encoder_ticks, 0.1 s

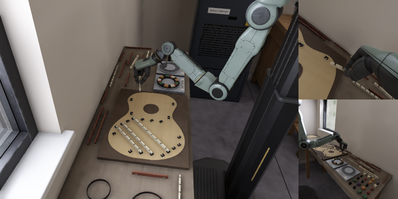R joints 24 6 112 20 -79 -26, 589 -126 88, 11 1 -99, 99 10 11, 0, tips 19 46 148, 22 66 150, 8 53 77, -13 51 67. Torso joints 723. Base. Camera 374 1018 865, 10 -78 -61, -98 -17 5
2319,2114,3324,2277,1148,1751,0,19,46,148,22,66,150,8,53,77,-13,51,67,723,0,0,2048

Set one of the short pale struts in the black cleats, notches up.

2255,2096,3345,2277,1143,1762,0,20,52,146,23,59,148,8,53,77,-13,51,67,723,0,0,2048
